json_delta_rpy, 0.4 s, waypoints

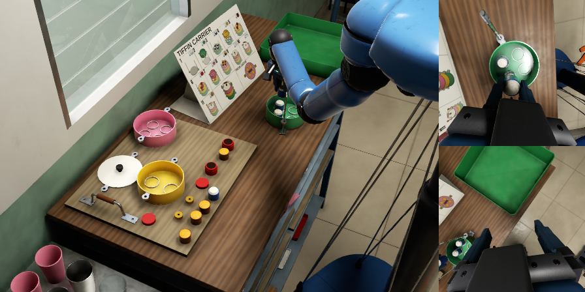R 548 -386 1117, 40 -15 -91, -34 -94 0, 94. L 572 -46 988, 0 -17 -99, -100 -6 1, 35. Base. Camera -475 1077 2122, 57 -46 -68, -62 -78 0

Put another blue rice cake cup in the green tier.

{"right": {"position": {"x": -0.4, "y": 0.0, "z": 0.2}}, "left": {"position": {"x": -8.3, "y": -62.4, "z": -49.3}, "rotation": {"roll": -0.1, "pitch": -0.2, "yaw": -8.1}, "grip": 0.34}, "base": {"forward": 0.0, "left": -0.1, "turn_left": 0.0}}
